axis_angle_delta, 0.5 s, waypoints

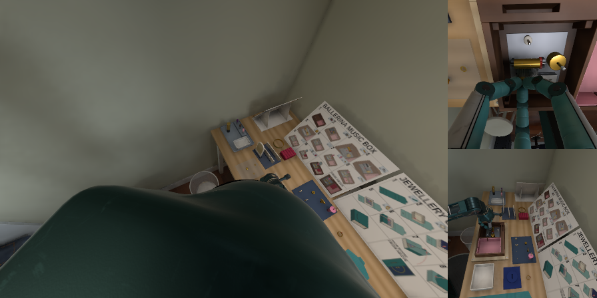R 342 -73 828, -1 1 -100, -94 -35 0, 4, tips 0 -10 152, 8 5 152, -10 6 152. Base. Camera 87 30 1607, 43 22 -88, 45 -89 0

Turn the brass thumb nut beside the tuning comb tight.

position: 0.0 0.1 0.3; rotation: -0.02 -0.07 1.00 2.3; thumb: 0.0 0.0 0.0; index: 0.1 0.1 0.1; middle: 0.1 0.0 0.0
base: 0.0 0.0 -0.1
